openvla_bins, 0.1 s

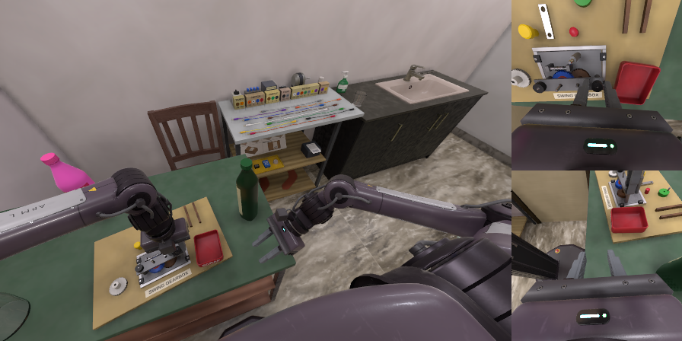R 13 234 571, -71 66 27, -39 -68 62, 40. L -238 237 594, 0 68 73, 93 -27 25, 28. Base. Camera 669, 0 -68 -73

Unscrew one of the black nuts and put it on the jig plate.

128 128 128 128 128 128 93 128 128 128 129 158 160 64 128 128 128
